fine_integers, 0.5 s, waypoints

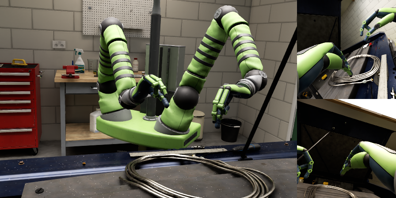R 554 356 182, 47 85 -23, 31 8 95, 6, tips 17 25 147, 15 58 143, 6 35 81. L 488 505 124, 62 -12 -78, -75 19 -63, 4, tips 17 -26 146, 16 -57 143, 6 -34 81. Camera 1301 707 368, -86 -47 -22, -49 87 5
55449,35596,18167,8403,21786,18387,572,1667,2542,14651,1542,5776,14340,619,3453,8055,48836,50542,12450,-16160,20523,-7014,413,1684,-2644,14647,1557,-5710,14342,621,-3403,8141

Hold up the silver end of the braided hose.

55499,35605,18160,8412,21803,18369,450,1545,2323,14558,1530,5852,14365,624,3369,8135,50317,50506,5411,-15215,21871,-5537,263,1567,-2433,14556,1546,-5737,14351,628,-3336,8234
